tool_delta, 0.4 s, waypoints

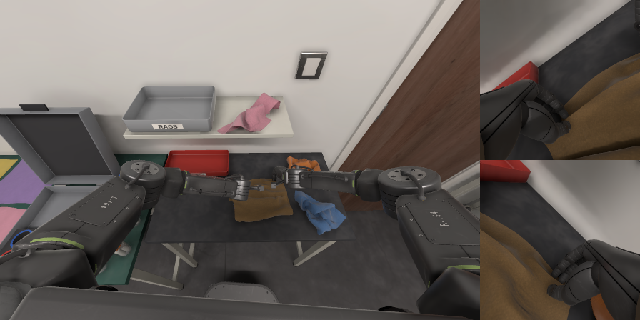R 163 695 435, -7 100 1, -15 -2 99, 11, tips 13 28 105, 18 51 105, 4 51 105, -10 50 102, -23 52 92. L 1 697 401, 7 100 3, 22 2 -98, 3, tips 13 -33 103, 18 -49 104, 4 -50 104, -11 -47 102, -23 -48 92. Base. Camera 708, 0 78 63, 100 0 0

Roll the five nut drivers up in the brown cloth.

R500500502500500500489t502517494i499489497m500495498r500494500l500494500 L500500501500500500497t501487495i499508499m500503499r500501500l500500500 B500500500
